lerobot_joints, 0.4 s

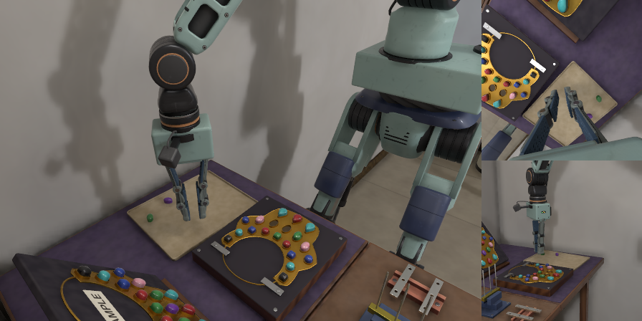R joints 6 56 -18 87 24 41 -89, 557 -168 72, -1 1 -100, 81 -59 -1, 18. Torso joints 352. Base. Camera 843 246 494, -60 -59 -54, -69 72 -3
{"j1.pos": 5.6, "j2.pos": 56.3, "j3.pos": -18.0, "j4.pos": 87.4, "j5.pos": 23.7, "j6.pos": 40.6, "j7.pos": -88.5, "grip.pos": 13, "t1.pos": 352.3, "forward.pos": 0.0, "left.pos": 0.0, "turn_left.pos": 0.0}

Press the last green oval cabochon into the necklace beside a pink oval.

{"j1.pos": 15.0, "j2.pos": 65.7, "j3.pos": -17.7, "j4.pos": 69.7, "j5.pos": 21.7, "j6.pos": 47.7, "j7.pos": -92.9, "grip.pos": 13, "t1.pos": 352.2, "forward.pos": -0.1, "left.pos": 0.2, "turn_left.pos": 0.0}
